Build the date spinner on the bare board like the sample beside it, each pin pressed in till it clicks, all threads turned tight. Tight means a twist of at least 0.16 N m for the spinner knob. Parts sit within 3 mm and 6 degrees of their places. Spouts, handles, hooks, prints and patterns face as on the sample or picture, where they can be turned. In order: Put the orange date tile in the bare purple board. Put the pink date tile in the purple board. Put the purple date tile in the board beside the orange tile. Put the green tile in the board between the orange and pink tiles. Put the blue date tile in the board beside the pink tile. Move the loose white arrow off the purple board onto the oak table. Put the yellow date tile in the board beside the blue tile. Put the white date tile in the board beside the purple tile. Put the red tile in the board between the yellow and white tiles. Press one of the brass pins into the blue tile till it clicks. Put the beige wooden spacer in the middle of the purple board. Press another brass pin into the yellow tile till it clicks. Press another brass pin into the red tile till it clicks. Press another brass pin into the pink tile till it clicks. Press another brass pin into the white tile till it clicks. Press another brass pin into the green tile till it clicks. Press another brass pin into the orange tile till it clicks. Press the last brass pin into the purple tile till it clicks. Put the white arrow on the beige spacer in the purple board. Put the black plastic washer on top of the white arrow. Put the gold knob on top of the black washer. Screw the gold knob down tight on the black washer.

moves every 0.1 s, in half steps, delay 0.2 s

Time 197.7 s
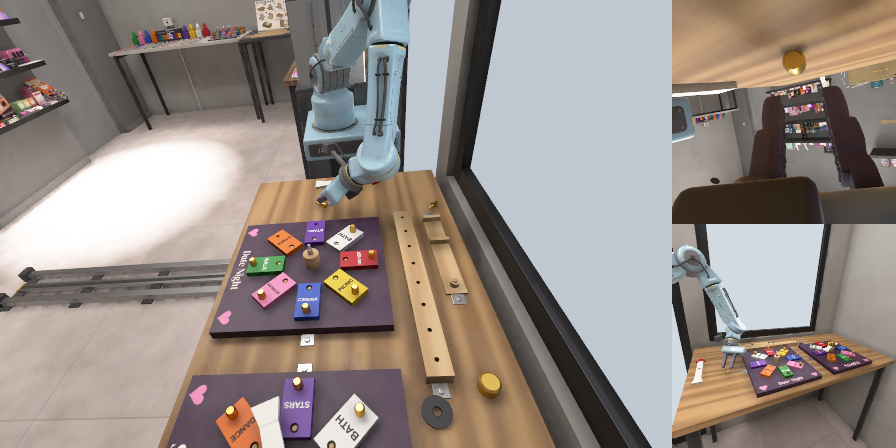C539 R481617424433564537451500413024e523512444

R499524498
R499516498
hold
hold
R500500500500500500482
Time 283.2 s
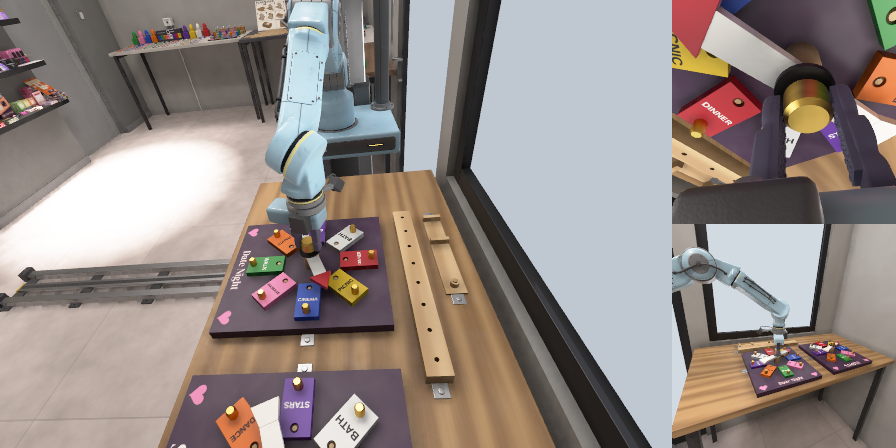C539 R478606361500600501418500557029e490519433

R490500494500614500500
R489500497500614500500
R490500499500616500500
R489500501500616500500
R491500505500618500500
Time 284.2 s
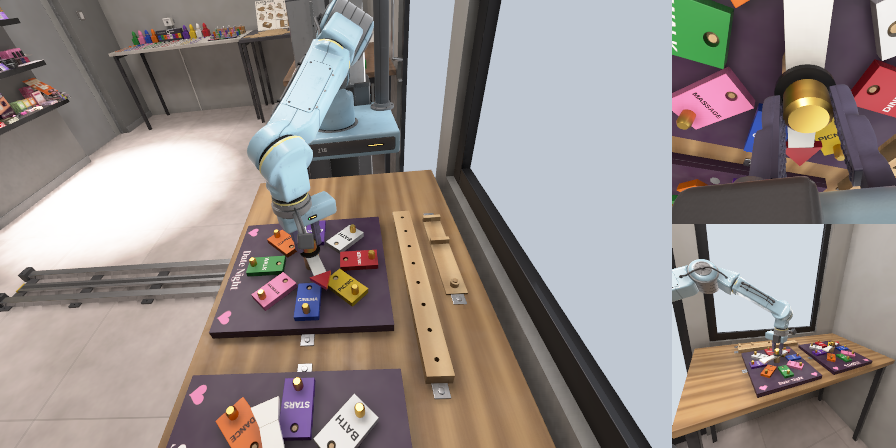C539 R472606362500600501591500541029e502525431

R502500499499516498510
R498500497499502498509
R496500493500480500500
R499500489500436500500
R501500486500400500500
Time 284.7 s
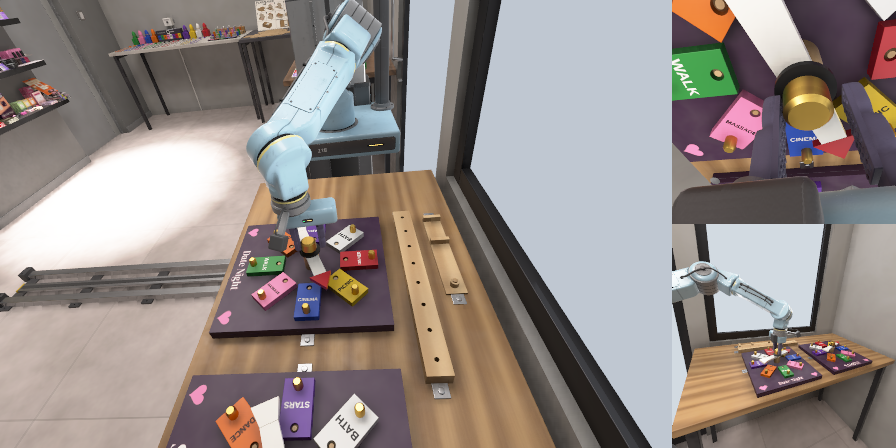C539 R472606363500600501600500509038e506527431

R506500485500384500500
R511500487500384500500
R515500489500386500500
R518500495500384500500
R520500498500382500500
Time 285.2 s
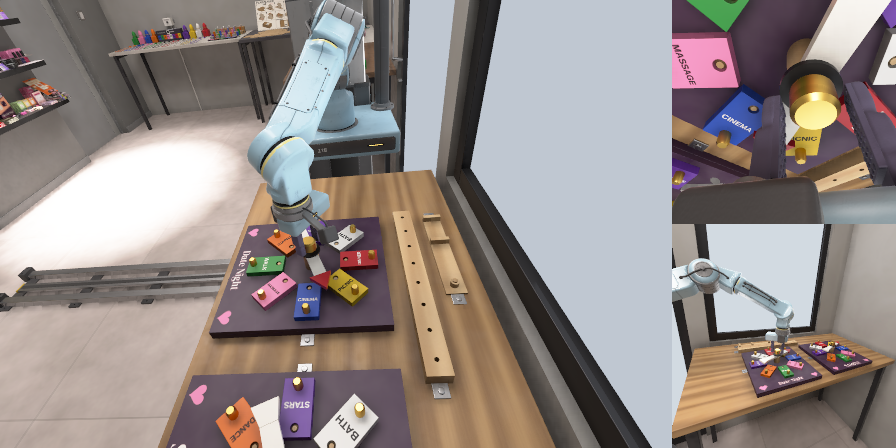C539 R473606359500600501549499587038e498525431

R519500501500386500500
R516500505500386500500
R515500510500384500500
R514498513500382500500
R512500516500384500500
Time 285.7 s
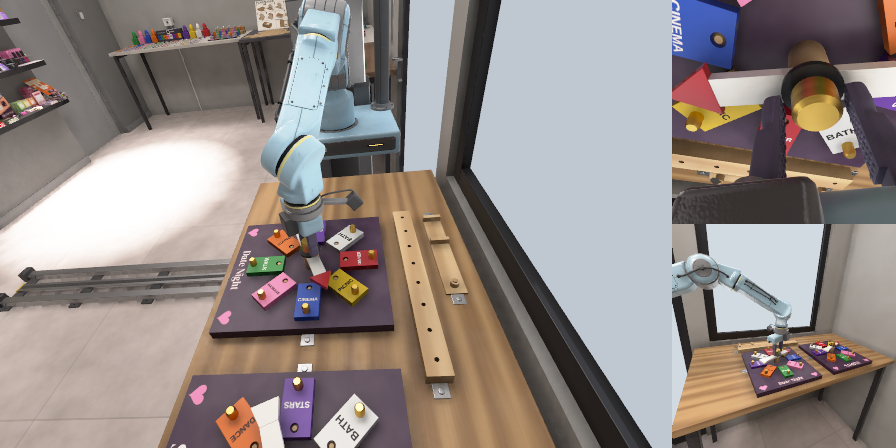C539 R479606359500600501434500575038e491521432

R507500517500384500500
R502500520500382500500
R499500519500384500500
R495500516500386500500
R491500517500390500500
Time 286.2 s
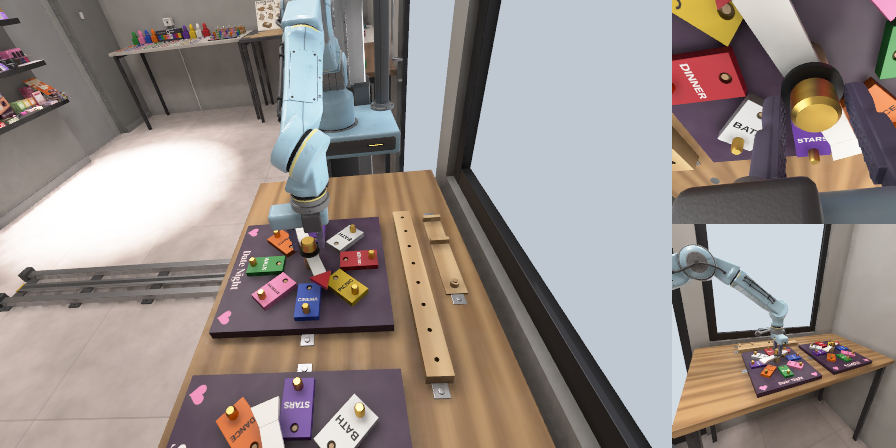C539 R480607364500600501401500484038e485516435

R487500514500388500500
R485500511500390500500
R483500507499390498500
R481500504499392498500
R482500501500396500500
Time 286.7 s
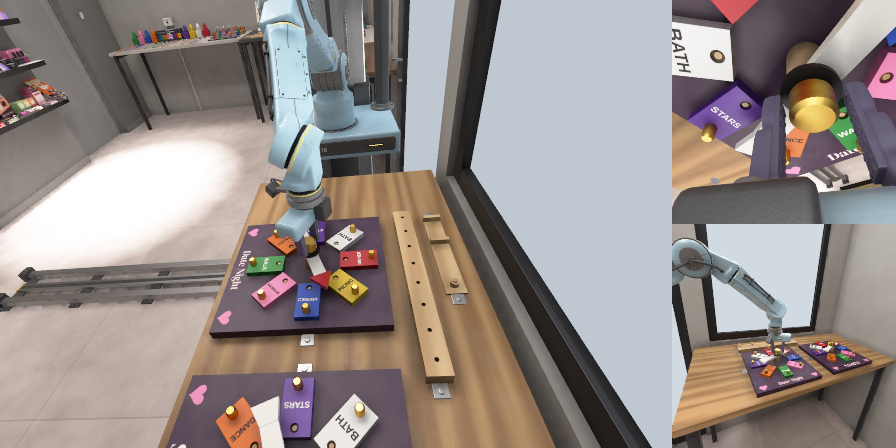C539 R478606367500600501467501406038e475514437

R485502497500394500500
R485500494500398500500
R488500495500426500500
R495500496500466500500
hold
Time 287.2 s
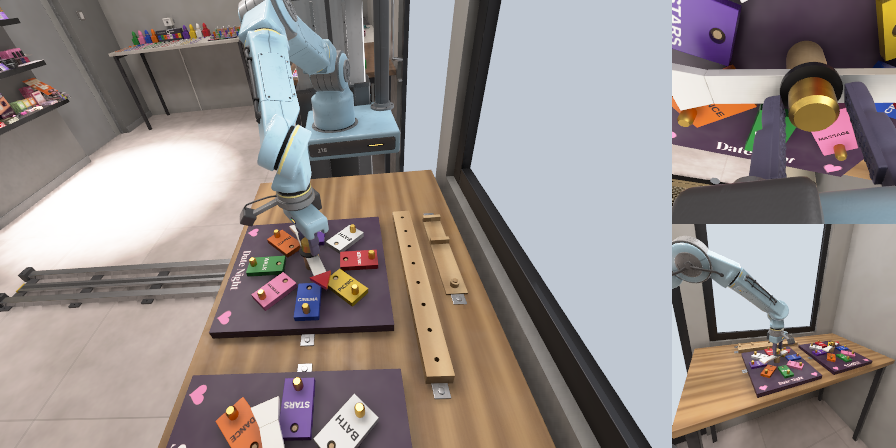C539 R473606367500600501559501419038e465516438

hold
R500500500500502500488
hold
R502500499500502500480
R503500498
R502500499500508500500
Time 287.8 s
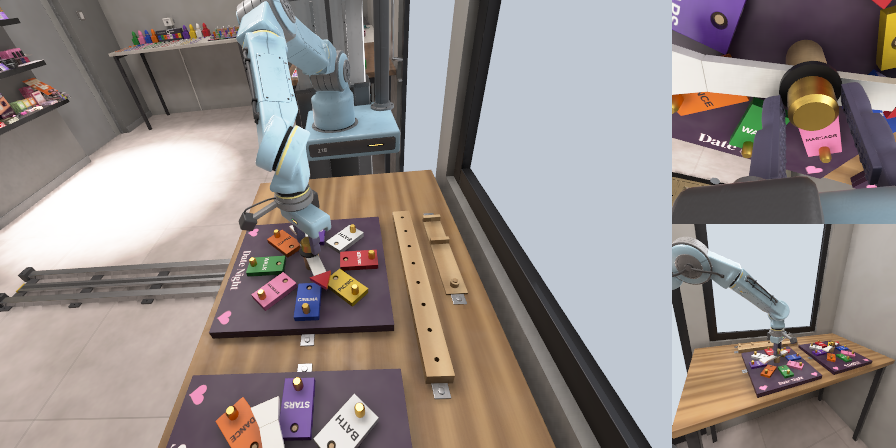C539 R473606366500600501565501424032e464517438

R505500502500542500500
R509500504500580500500
R514500504500602500500
R514500501500604500500
R513500499500604500500
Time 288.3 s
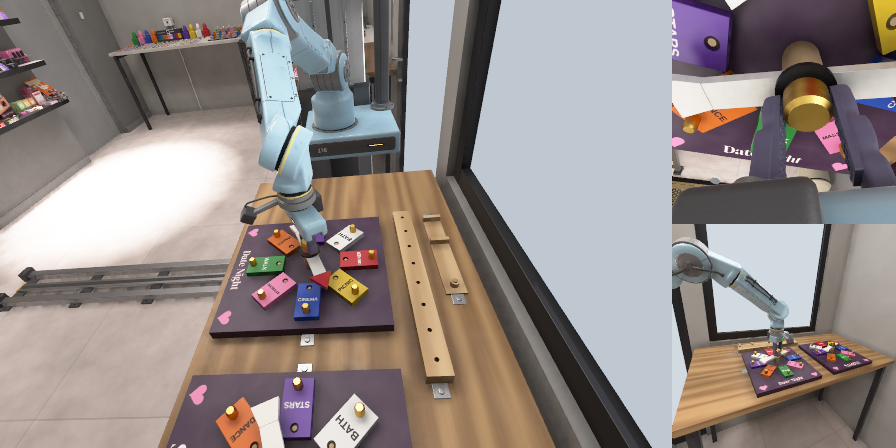C539 R474606367500600501537501407029e467516438

R513500495500608500500
R512500493500608500500
R511500491500612500500
R509500488500614500500
R506500487500612500500
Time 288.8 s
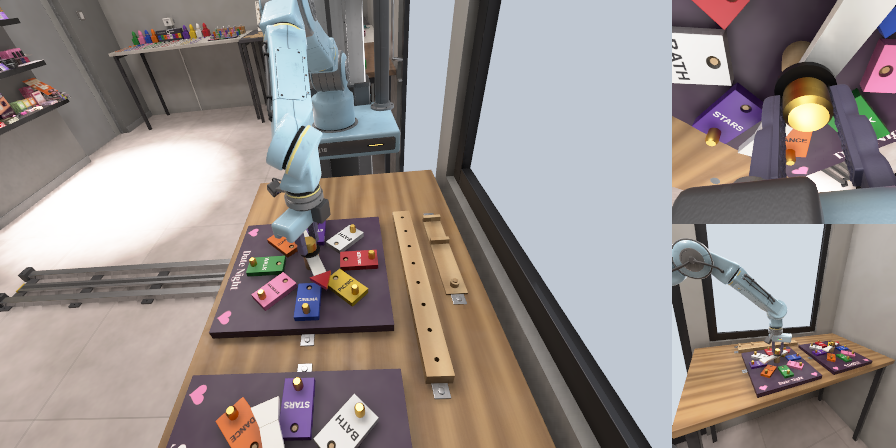C539 R478607366500600501440500420029e476514437

R504500486500614500500
R501500486500614500500
R498500485500616500500
R495500487500614500500
R493500488500616500500
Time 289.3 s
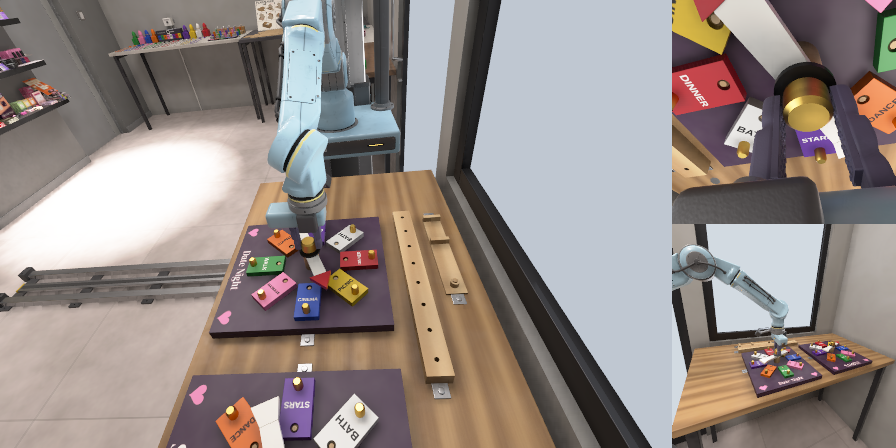C539 R479607363500600501401500517029e486517434

R490500490500618500500
R489500493500616500500
R486500496500614500500
R486500499500618500500
R488500502500616500500
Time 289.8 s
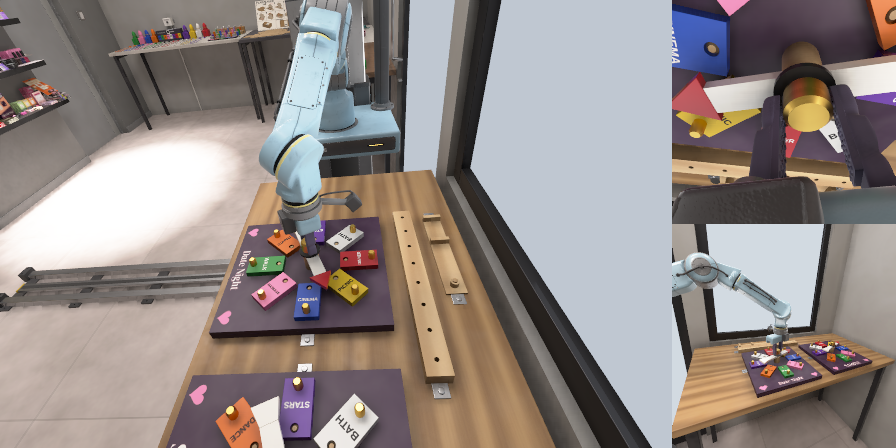C539 R476607360500600501482499598029e495523432

R489500504500616500500
R491500508500616500500
R493500511500614500500
R495502512500618500500
R497500511500598500500
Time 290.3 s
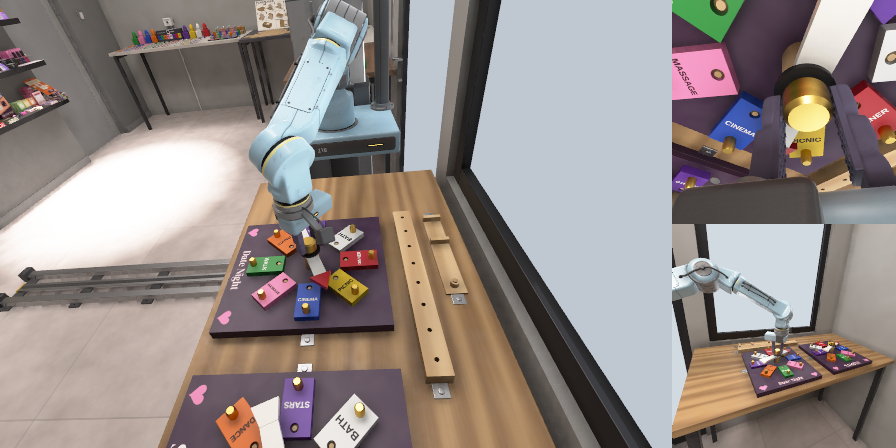C539 R473607361500600501572500569029e500525431

R500500504499552498500
R500500500499516498510
R497500499500500500509
R495500496500480500500
R497502490500436500500
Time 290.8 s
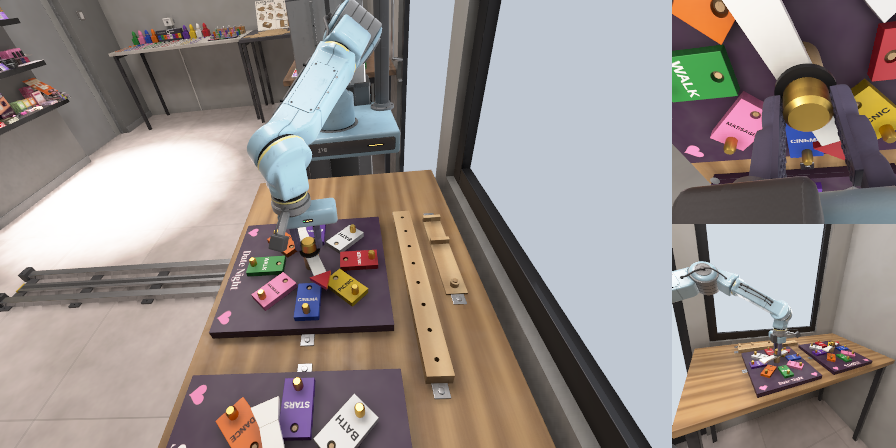C539 R472607363500600500600500507033e506527431

R501502486500398500500
R507500484500386500500
R513498486500384500500
R515500489500386500500
R518500495500384500500
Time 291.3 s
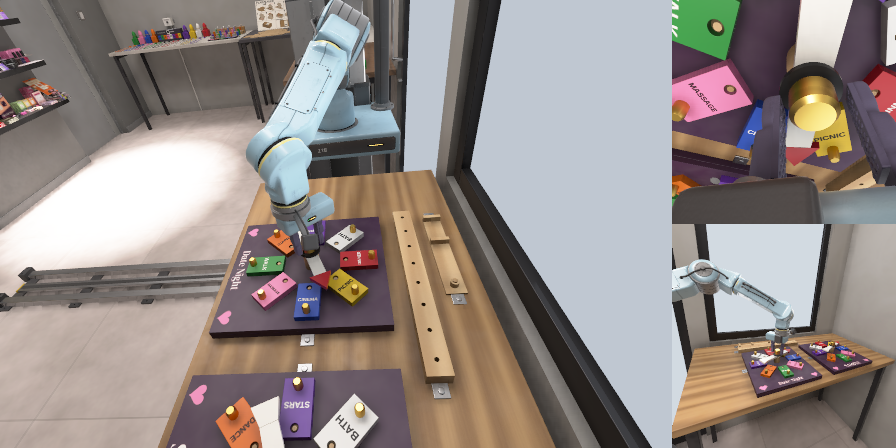C539 R472607360500600501574500567038e500526431

R520500498500384500500
R519500501500382500500
R516500505500382500500
R515498510500386500500
R514498513500386500500
